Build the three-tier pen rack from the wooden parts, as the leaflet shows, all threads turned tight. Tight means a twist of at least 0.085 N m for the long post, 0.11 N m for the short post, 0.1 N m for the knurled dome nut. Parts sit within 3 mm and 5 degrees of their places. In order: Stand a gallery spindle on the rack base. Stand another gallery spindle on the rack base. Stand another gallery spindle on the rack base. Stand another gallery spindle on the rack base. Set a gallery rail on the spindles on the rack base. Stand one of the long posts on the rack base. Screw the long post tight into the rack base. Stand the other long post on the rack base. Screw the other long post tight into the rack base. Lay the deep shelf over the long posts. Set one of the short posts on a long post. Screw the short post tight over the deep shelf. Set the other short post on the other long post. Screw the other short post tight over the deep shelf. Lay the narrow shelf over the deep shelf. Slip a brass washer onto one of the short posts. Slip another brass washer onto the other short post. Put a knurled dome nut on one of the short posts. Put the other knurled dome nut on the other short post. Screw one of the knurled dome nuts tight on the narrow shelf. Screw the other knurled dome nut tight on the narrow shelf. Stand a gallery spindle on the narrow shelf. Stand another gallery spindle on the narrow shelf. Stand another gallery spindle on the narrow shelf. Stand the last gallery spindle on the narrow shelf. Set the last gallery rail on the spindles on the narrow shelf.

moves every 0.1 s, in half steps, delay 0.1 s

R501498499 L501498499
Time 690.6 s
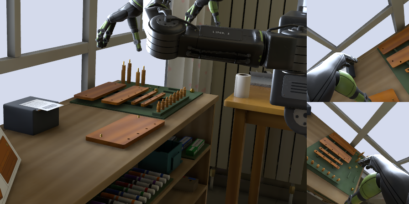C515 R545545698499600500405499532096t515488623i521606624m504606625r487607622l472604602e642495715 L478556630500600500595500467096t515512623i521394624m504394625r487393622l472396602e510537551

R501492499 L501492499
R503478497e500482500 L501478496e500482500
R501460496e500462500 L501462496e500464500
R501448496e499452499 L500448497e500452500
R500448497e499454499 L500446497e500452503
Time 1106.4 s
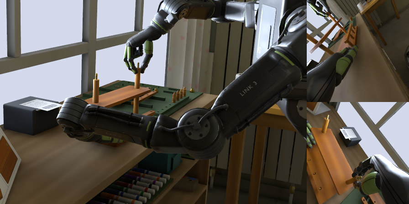C515 R492574629500600499400500497005t510536624i524555625m506557625r490542556l478542551e561529693 L473620552504597522476522405030t556396574i527357597m504346602r483355597l460377585e530578492

R499500499503536500500t511529487r500501500
R499500499500522500500 Li500503504
Rt513529487 Li500504504
Li500501501
hold
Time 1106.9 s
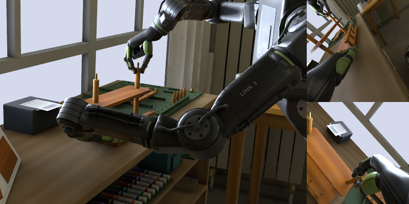C515 R492574629499600500401499513004t509537624i525554624m507558625r490543556l478542551e557529691 L473620552504597522476522405029t556396574i527358599m504347602r483355598l460377585e530578492

R499500499501504499500t514529487m498484493 Li500500499
R499500499501516499500 Li500500499
R499500499500530500500 Li501500499
R497500497500536500500t515529487i495486494m501487493 Li501500498
R497498497500536500500 Li501500498
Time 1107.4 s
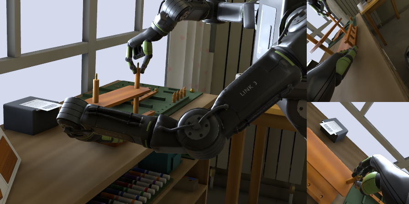C515 R492574629500600500405500531003t510537623i525555625m504555625r490543556l478542551e552530689 L473620552504597522476522405029t556396574i527358598m504347602r483355598l460377585e530578492

R499498499500524500500 Li501500497
hold
Li500502500
Li500500498
R497500497500504500500t515529486m500488493 Li499501502
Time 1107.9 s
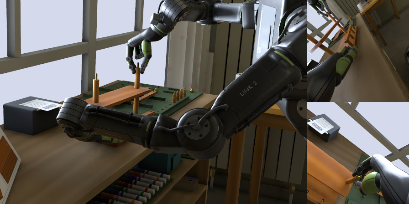C515 R492574629499600500408499540004t511537624i523557626m505555625r490543556l478542551e549531687 L473620552504597522476522405029t556396574i527358596m505347602r482355598l460377585e530578492

R497500497500516500500 Li499499501m500520518
R497500497501530499500e469500483 Li499500502
R497500497501538499500 Li500500501
R497498497500536500500t516529486i497483492 Li500500501
R497498497500524500500
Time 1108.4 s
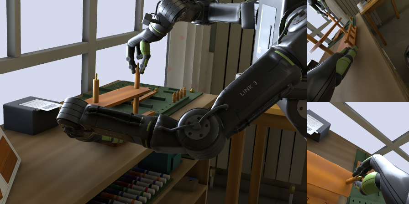C515 R491574629500600500421500561004t510537624i523557625m504556625r490543556l478542551e543531683 L473620552504598522476522405030t556396574i527356596m504346601r482355597l460377585e530578492

hold
Li500502502
Rt518529486 Li500503503
Rt513523491i499487495m501490495 Lm501521518
Rt505508498i500496499m501497499 Li500501500
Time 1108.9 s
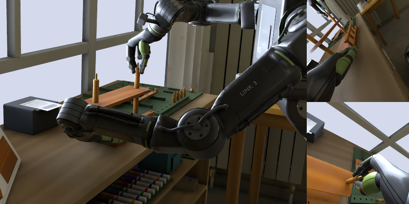C515 R491574629500600500423500564004t511537624i523557625m505556625r490543556l478542551e541531682 L473620552504598522476522405030t556396574i527357597m504346601r482355597l460377585e530578492

R500498497500492500500t500499500i499501500m500501500 Lm501522518
R500498497499454499500t500497500i499503500m499503500 Li500500499
R500500497499414499500t500495500i500505500m499505500 Li500501501
R503498500499394499500t503491500i500510500m500510500r500499502l500499504 Lm500522519
R504496501499392501500t504491500i500507500m501509500r500498506l500499503
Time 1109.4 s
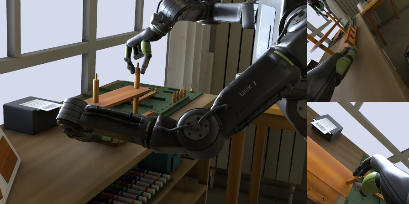C515 R491574629501600500401501517016t511531624i523562625m504562625r490543557l478541552e555530690 L473620552504597522476522405030t556396574i527357596m505346601r483355597l460377585e530578492

R501496501499398501500t504495500i500504500m502505500r500499504l501498506
R500498500497408500500t502500500r500499503l500499503 Li500501502
R499496499497426500500r500500502l500500503
R499496499497460503500l500500502
Rr500500502 Li501500500
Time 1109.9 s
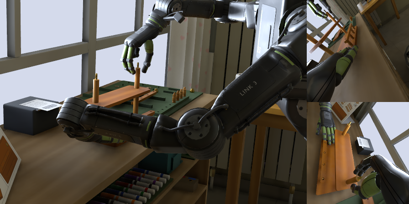C515 R491573629499600500415500448025t514527624i523567625m506567625r490541562l478540557e566529694 L473620552504598522476522405030t556396574i527357597m504346601r482355597l460377585e530578492

Rr500500502 Lm500523519
Rl501500501
Rr500500502 Lm500523520
Li500501501
R501500499501498499500l500500501
Rr500499501
hold
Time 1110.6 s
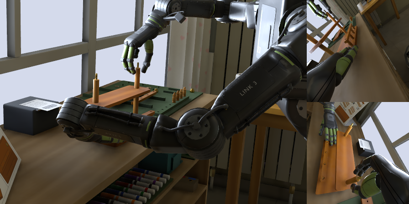C515 R492574629500600500415500447025t514527624i523567625m506567625r490541565l479540559e567529694 L473620552504597522476522405030t556396574i527357597m504346602r482355597l460377585e530578492

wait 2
R500498500t501504500i500495500m500495500 Li499500501
Lm501523520
Ri500495500m500495500
R499500499t500503501i500494500m500495500 Li500503503m501524520
Ri500495500m500495500 Li500504504m501523519
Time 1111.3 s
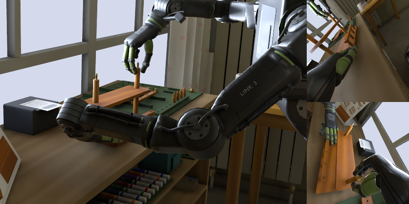C515 R491574629500600500415500447015t515531624i523561626m506561626r490540566l479540560e567529694 L473620552504597522476522405030t556396574i527356597m504346602r482355597l460377585e530578492

Rt500504500i500494500m500495500 Li500503503
Rt500506500i500500499m500494500 Li500500499m500523519
R501498499t500506499m500499499
Rt500507498i499494498m500497498
Rt501516493i498487496m500492495r500500498l500500498
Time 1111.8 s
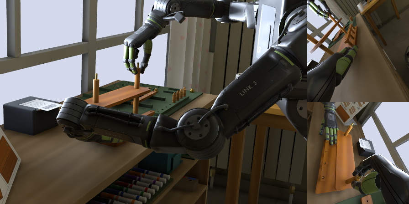C515 R491574629500600500415500447009t515535625i524560625m506558626r490540566l479540560e567529694 L473620552504597522476522406029t556396574i527357597m504347602r482355598l460377585e530578492

Rt502520492i498485496m499488495r500500497l501500497 L503520491
Rm499489495
Rt502520492r500500497l501501497
Rt502521492i496487495m500492496r500500497 Lm500523518
Rt502522492l500500498
